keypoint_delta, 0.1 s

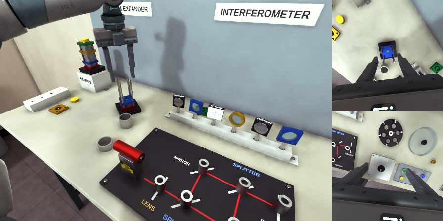R 465 156 52, 0 100 0, 92 0 -39, 128. L -165 240 573, -1 100 5, 90 -1 44, 65. Base. Head 23 35. Camera 396, 0 57 82, 100 0 0

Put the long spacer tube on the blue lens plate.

R500500500 L506463459494500495508500498 B500500500
